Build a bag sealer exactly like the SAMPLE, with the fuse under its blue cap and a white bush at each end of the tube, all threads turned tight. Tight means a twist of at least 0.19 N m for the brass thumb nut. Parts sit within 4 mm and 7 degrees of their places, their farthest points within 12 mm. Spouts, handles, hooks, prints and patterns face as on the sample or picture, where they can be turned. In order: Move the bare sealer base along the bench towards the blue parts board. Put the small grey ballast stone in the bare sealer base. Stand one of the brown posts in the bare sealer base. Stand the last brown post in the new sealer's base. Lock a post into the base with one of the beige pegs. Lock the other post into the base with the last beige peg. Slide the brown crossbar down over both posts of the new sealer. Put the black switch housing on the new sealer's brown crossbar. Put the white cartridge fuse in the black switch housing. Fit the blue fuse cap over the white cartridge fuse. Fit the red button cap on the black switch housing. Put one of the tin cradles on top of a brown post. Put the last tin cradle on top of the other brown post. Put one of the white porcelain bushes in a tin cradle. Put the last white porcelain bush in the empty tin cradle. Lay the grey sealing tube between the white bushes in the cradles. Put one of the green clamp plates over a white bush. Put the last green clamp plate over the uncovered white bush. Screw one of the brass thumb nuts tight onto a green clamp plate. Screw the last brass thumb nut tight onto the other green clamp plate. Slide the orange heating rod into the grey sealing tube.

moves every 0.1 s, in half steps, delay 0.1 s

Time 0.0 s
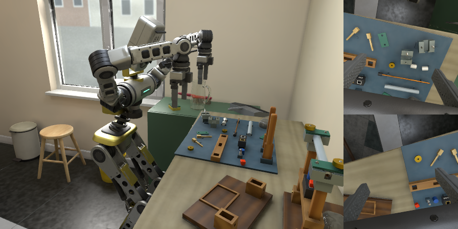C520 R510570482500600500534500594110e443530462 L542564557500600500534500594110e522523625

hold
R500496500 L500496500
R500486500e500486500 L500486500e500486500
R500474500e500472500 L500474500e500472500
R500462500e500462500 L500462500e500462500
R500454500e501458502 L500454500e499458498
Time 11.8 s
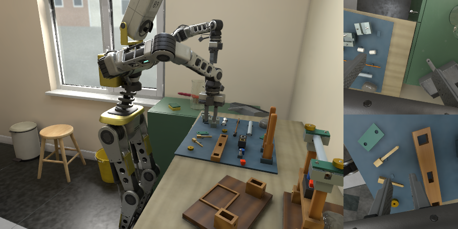C520 R548602516500600500591500459028e494516479 L564551618500600500534500594110e519510672

hold
B500500499
B500500494
B500500488
B500500481
B500500475
L502500499 B500500468
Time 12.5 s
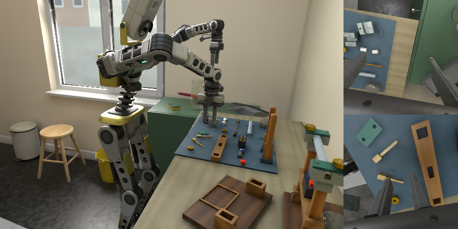C520 R546602513500600500590500456028e491516478 L566551614500600500537500593110e522510670

B500500463
R499500498 B500500457
L499498498 B500500452
B500500446
B500500442
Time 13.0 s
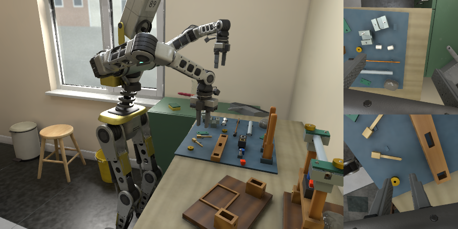C520 R535602498500600500582500443028e476516471 L571551594500600500551500586110e536510656

B500500437
B500500433
R499500498 B500500430
L500500497 B500500427
B500500424
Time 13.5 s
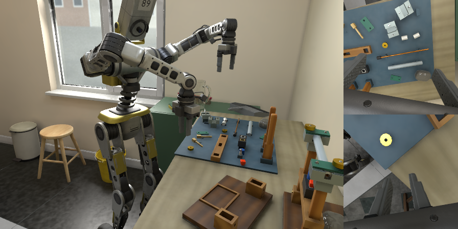C520 R511602475500600500563500423028e443516466 L571551558500600500572500569110e556509624

B500500421
B500500419
B500500418
B500500417
B500500417
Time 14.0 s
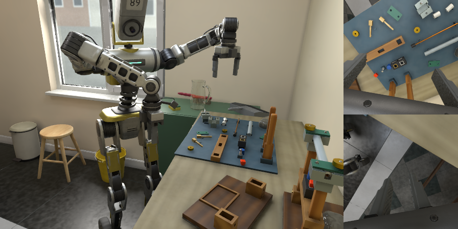C520 R481602460500600500540500408028e416516469 L562551523500600500589500546110e565509594

B500500417
B500500418
B500500419
B500500421
B500500423
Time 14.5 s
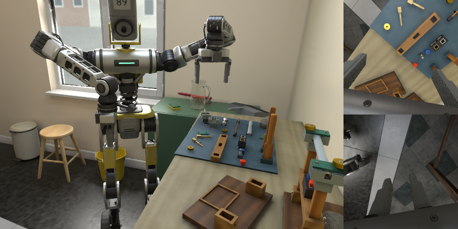C520 R443602454500600500509500400028e384516483 L539551488500600500599500516110e565509554

B500500425
B500500428
B500500432
L501500502 B500500436
B500500440
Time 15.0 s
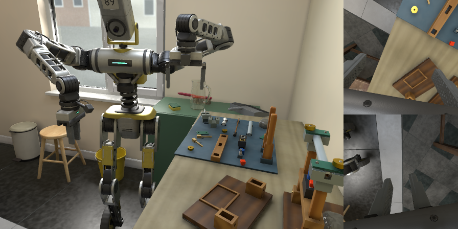C520 R406602459500600500478500403028e357516507 L508551463500600500599500485110e552509515

B500500445
B500500450
R502500499 B500500455
B500500461
B500500467
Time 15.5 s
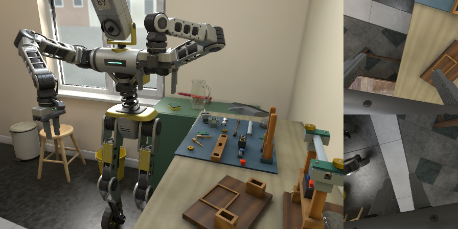C520 R384602469500600500459500409028e346516524 L485551452500600500594500466110e539510496

L503500500 B500500473
B500500479
B500500485
R503500500 B500500492
B501500499
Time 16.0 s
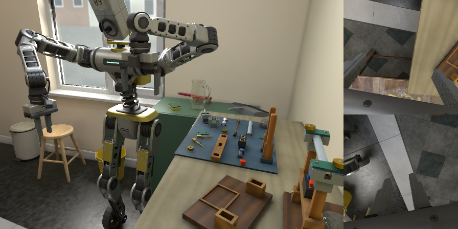C520 R375602474500600500451500413028e343516531 L475551449500600500591500458110e533510489

R502500499 B503500506
B506500513
B510500521
L503502500 B514500528
B518501535
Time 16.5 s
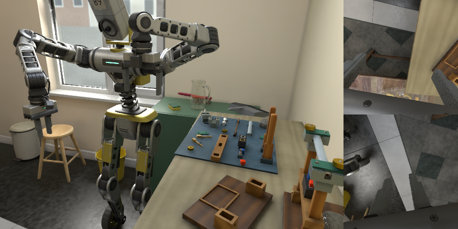C520 R378602469500600500455500411028e344516525 L478551448500600500592500461110e535510490

R502500499 B521501542
B524501549
B527501554
B530502560
L502500499 B533502565
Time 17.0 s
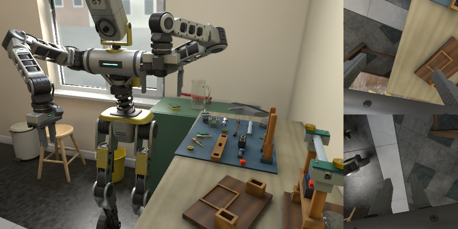C520 R395602446500600500473500404028e352516490 L498551444500600500598500480110e546510498

B535502569
R502500499 B536502573
B537503576
L501500502 B539503579
B540503581
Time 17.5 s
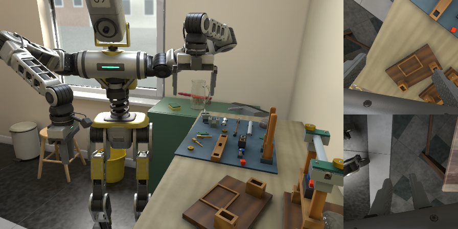C520 R423602421500600500497500400028e368517457 L523551445500600500600500504110e556510508

B540503581
B540503581
R501500502 B540503581
B540503581
B539503579
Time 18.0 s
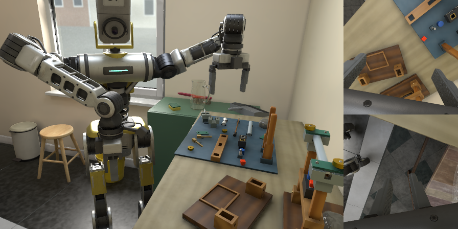C520 R465602401500600500528500404028e402517418 L553551455500600500594500535110e565510525

B538503576
B536502572
B534502568
B532502564
L500500500 B529502559
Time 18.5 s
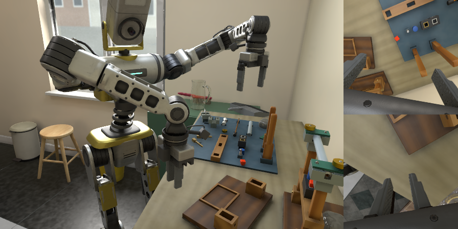C520 R508602395500600500555500416028e443517393 L576551472500600500580500561110e568510542

B526501554
R497500500 B523501548
B521501541
B517501534
B513500527
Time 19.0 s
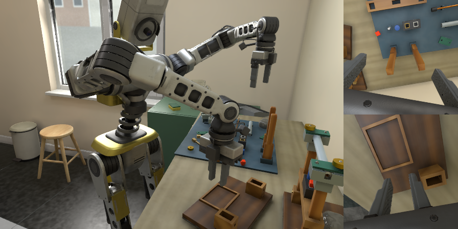C520 R538602398500600500570500429028e474517383 L590551487500600500566500575110e567510554

L499500498 B510500519
R497498500 B506500512
R499500498 L500500497
hold
hold
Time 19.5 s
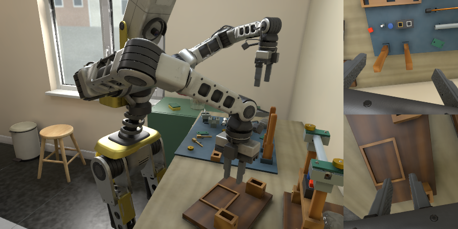C520 R547602401500600500575500434028e485516381 L593551492500600500561500579110e566510558

hold
L500500500
hold
hold
hold
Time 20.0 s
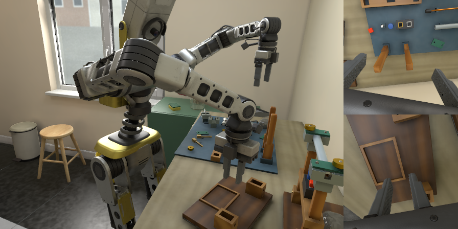C520 R547602401500600500575500433028e484516381 L593551492500600500561500579110e566510558

hold
R503514503
R508530506
R509534508500498500500
R508530506
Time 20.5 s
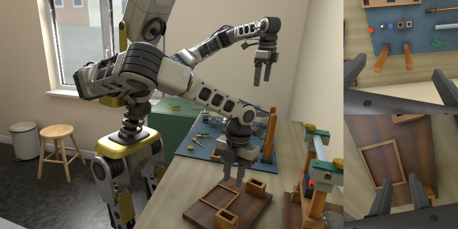C520 R548606401500600500575500434028e486518382 L593551492500600500561500579110e566510558

R504518505
hold
hold
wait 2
R500514500
R500528500
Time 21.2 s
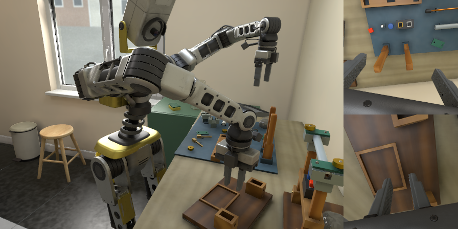C520 R549610402500600500575500434028e488521382 L593551492500600500561500579110e566510558

R500536500
R500538500
R500536500e501536492
R502532499
R502530499
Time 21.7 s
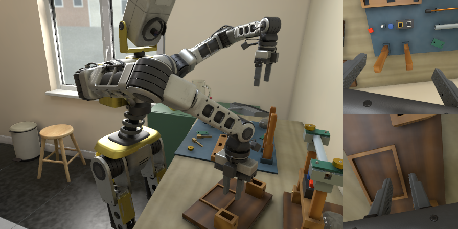C520 R548619402500600500575500434028e489528382 L593551492500600500561500579110e566510558

R500528500500498500500
R500522500
R500512500
hold
hold
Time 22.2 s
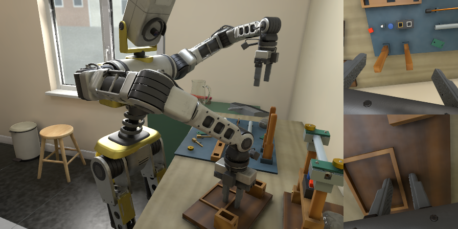C520 R549625402500600500576500435028e490532382 L593551492500600500561500579110e566510558

R500502500500500500472
hold
hold
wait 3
R502492499
R502482499
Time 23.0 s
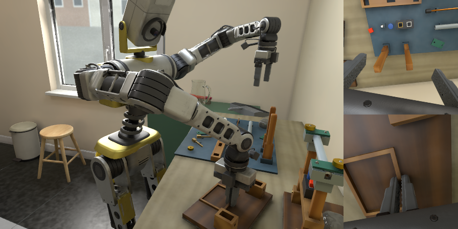C520 R548625402500600500576500435006e490532382 L593551492500600500561500579110e566510558

R502468499
R500450500
R502432509
R497418515500496497500
R489436533502488499500
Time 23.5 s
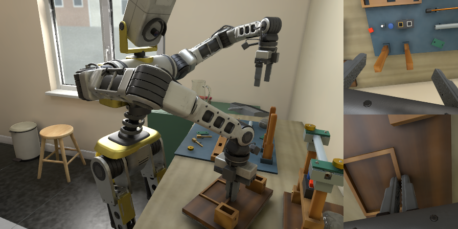C520 R548619403499600500576500435006e489528381 L593551492500600500561500579110e566510558

R480464554500482500500
R469486578498476501500e513478518
R468486589499472498500e516478523
R465488589502472499500e518482524
R467492579502474499500e519486526
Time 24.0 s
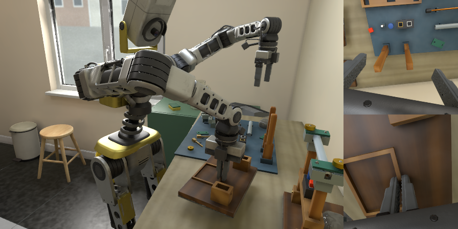C520 R541612421500600500588500453006e491521385 L593551492500600500561500579110e566510558

R473496562500480500500e521494525
R480502545500486500500e517498520
R490508522e512508511
R495510507500498500500e508510506
R499500498e504502505
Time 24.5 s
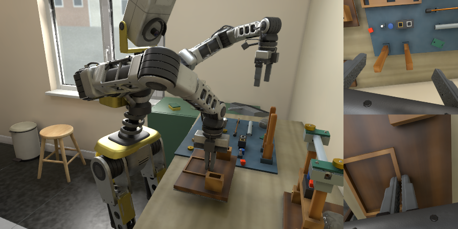C520 R536616434500600500594500466006e494521389 L593551492500600500561500579110e566510558

R500490500e500500500
Re500496500
Re500496503
Re500494503
Re500494503
Re500494503
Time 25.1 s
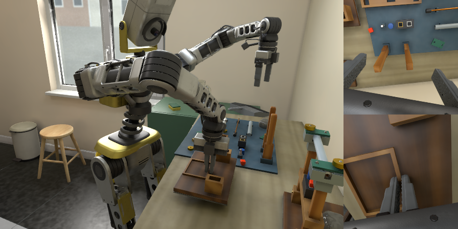C520 R536617434499600499594500466006e495523389 L593551492500600500561500579110e566510558

Re500494503
Re500494503
Re500494503
Re501494504
Re501494504
R498492501e501496504
R497500503e504502505
R497510503e505510503
R498516501e508512506
R497514500e508512506
R498508501e505510503
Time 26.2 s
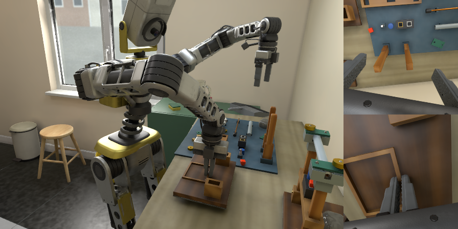C520 R536622434500600499594500466006e496525390 L593551492500600500561500579110e566510558

R500504500e505504506
R497504500e505506506
R497502500e504506505
Re505506506
hold
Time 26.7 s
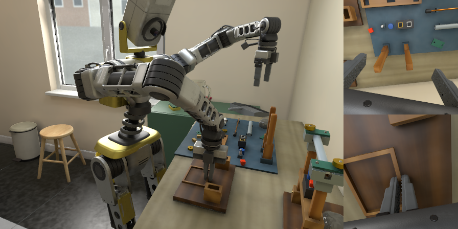C520 R536625434500600500594500466006e497527391 L593551492500600500561500579110e566510558

hold
R500488500
hold
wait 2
R498486501
hold
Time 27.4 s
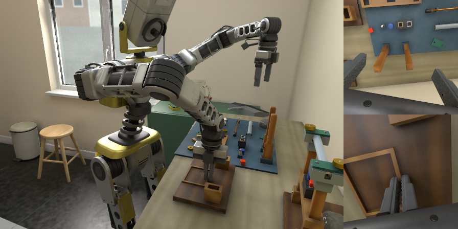C520 R536625434500600500594500466006e497527390 L593551492500600500561500579110e566510558

hold
hold
R501486502500500500514
R500500500
hold
hold
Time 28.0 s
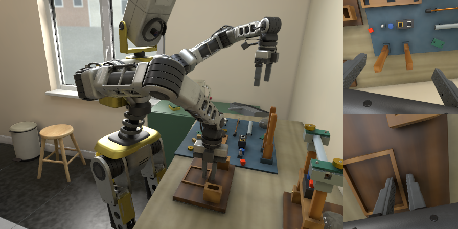C520 R536624434500600500594500466020e497527390 L593551492500600500561500579110e566510558

hold
hold
R498500501
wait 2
L501500502
R500492500 L505506509500494500500
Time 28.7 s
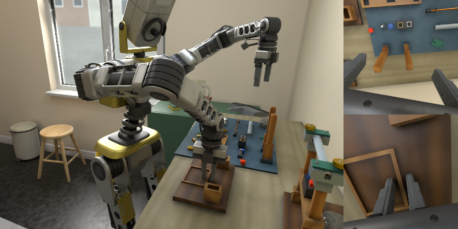C520 R535625434500600500594500466020e497527390 L593551492500600500561500579110e566510558

R499478498 L511516519500488500500
R498454494 L517528533500480500500
R494436487 L523536543500474500500
R480432467 L528542549500470500500
R468436446 L532546554500466500500
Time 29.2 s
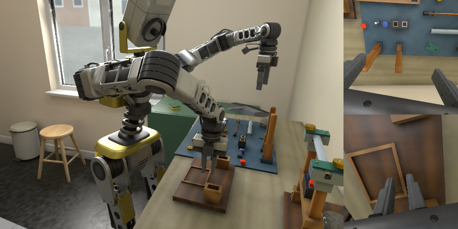C520 R534614432500600500594500466020e491519386 L598558500500600500546500589110e565518565

R459438433 L532548557500464500500
R457438429 L533548558500464500470
R458440428e415466464 L533548558502466499500e492550528
R459440430 L533548558502466499500
R459440430 L533548558500464500500
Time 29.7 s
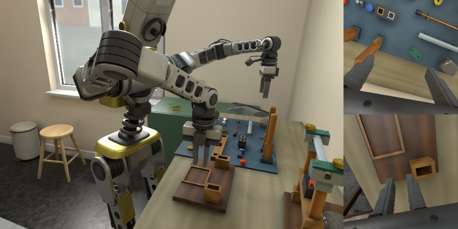C520 R524598415500600500594500466020e472511376 L606570515500600500517500598080e563528572

R458440428 L532548557500464500500
R457440427 L532550557500464500500
R458438428 L535548557500466500500
R459438430e421494493 L533548558502466499500
R458440428e428498498 L532548557502464499500
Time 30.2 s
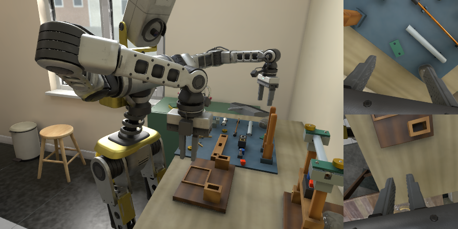C520 R513581395500600500594500466020e447509369 L615584531500600499483501599080e560536577

R458440428e432504500 L533548558500464500500
R458440428 L535548557500466500500
R460440427 L533548555502466499500
R459440430 L532548557502464499500
R463446437 L533546558500464500500
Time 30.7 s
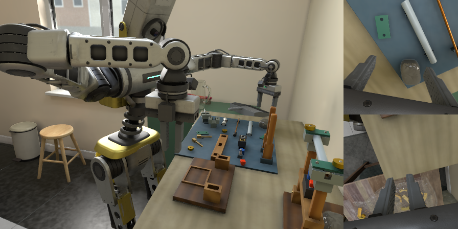C520 R500563373500600500594500466020e426511369 L625599548500600500448500585080e559539577

R469454445 L532546557500466500500
R478466458e485496504 L530544551502470499500e516506484
R484476472 L526536543502472499500e516508484
R491488486 L518528534500478500500e513506487
L514518520499488498500
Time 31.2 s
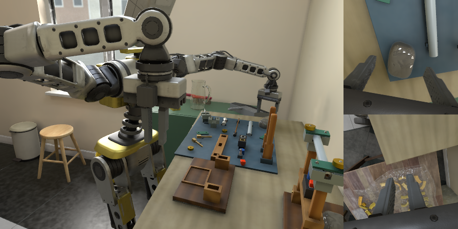C520 R493553362500600500594500466020e423511370 L632609562499600500426499568080e563539574

L506508510502494499500
L503502503502498499500
hold
hold
hold
L499516498498500501500
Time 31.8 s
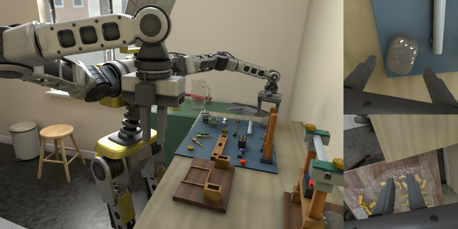C520 R493553361500600500594500466020e422511370 L634612564500600500422500563080e564540572

L497532497498502501500
L499538498
L498538501
L500536500
L500532500
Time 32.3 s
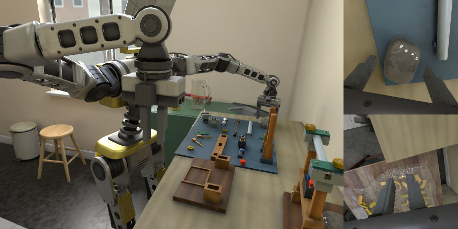C520 R493553361500600500594500466020e422511370 L634620564500600500423500564080e566541570

L500522500
L500512500
L500506500
hold
hold
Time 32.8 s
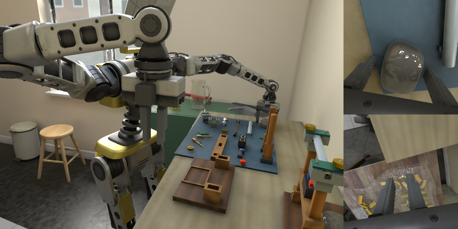C520 R493553361500600500594500466020e422511370 L634625564500600500423500564080e567543568

L500500500500500500460
L500500500500500500460
L500500500500500500460
L500500500500500500490
L500500500500500500490
L500500500500500500490
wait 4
L500482500
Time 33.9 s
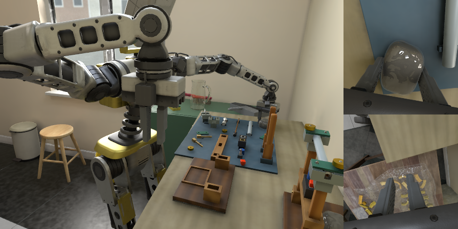C520 R493553361500600500594500466020e422511370 L634625564500600500423500564056e567543569

L500464500
L500452497
L497450497
L487460485
L476474471500498500500
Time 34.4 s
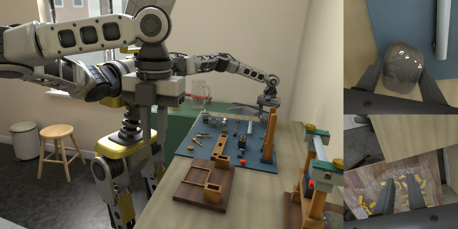C520 R493553361500600500594500466020e422511370 L634616564500600500423500564056e565541572

L459480451500494500500
L446484436500494500500
L437486425498494501500
L430488420498494501500
L431488417500492500500
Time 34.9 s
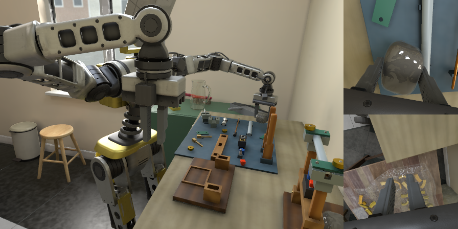C520 R493553361500600500594500466020e423511370 L622612550500600500420500560056e557542579

L429488419501492502500
L429490419500494503500
L431490417498494501500
L431488417498492501500
L429488419498492501500
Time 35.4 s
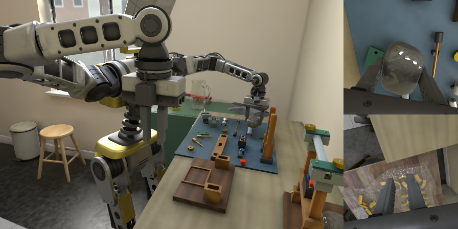C520 R493553361499600500594500466020e423511370 L602609527500600500416500555056e556542581

L429490419500494500500
Re500500500 L430490420500492500500e534482466
L432488419498492501500
L432486419498492501500
L429490419500492500500
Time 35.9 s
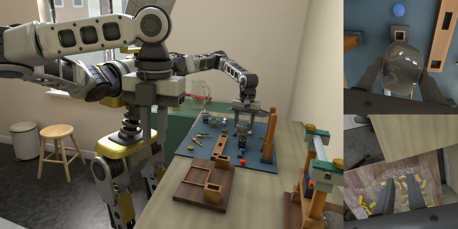C520 R493553361500600500594500466020e423511370 L581606502500600500412500548056e566537570

L431490417500494500500
L432488419498494501500e544472416
L430488420498492501500e539470407
L430488420500492500500
L431488417500492500500
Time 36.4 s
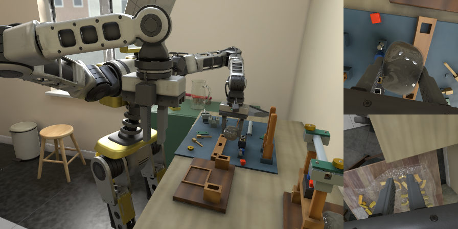C520 R493553361500600500594500466020e422511370 L564604482500600500409500543056e576532551

L432488419500492500500
L432488419498492501500
L432488419498492501500e497484385
L430490420500494500500e489482387
L432490419499494498500e479490387
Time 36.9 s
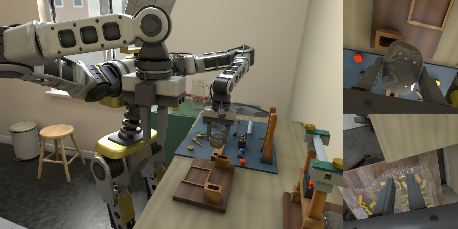C520 R493552361500600500594500466020e422511370 L545601459499600500407499536056e581528519

L433494420499492498500e472496395
L438512429498494501500e468508406
R500500500 L450530443498496501500
L472548466
L490562485
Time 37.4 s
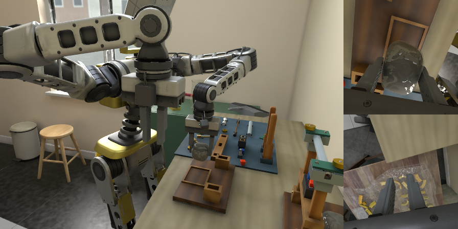C520 R493553361500600500594500466020e423511370 L526605438500600500405500530056e572530489

L499554498
L501538502
L501518502
L500504500500498500500
hold
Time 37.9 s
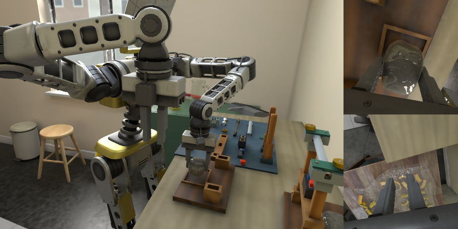C520 R493553361500600500594500466020e423511370 L526617437500600500405500530056e572536487

hold
hold
L501504502502502499500
L503510500502502496500
L502514499502502496500
L500514500
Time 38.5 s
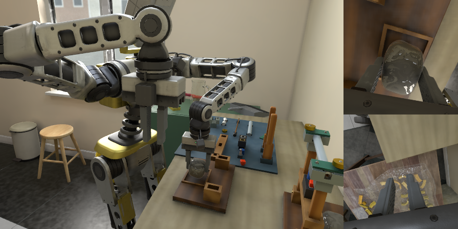C520 R493553361500600500594500466020e423511370 L526618437501600500405501530056e571537486

L500514503
L500512500
L500506500
hold
hold
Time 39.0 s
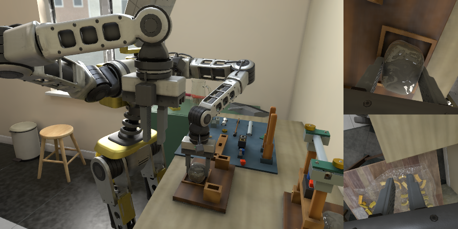C520 R493553361500600500594500466020e423511370 L526622437502600501405502531056e571539485

hold
L500500500502500499516
hold
hold
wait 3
L500482500
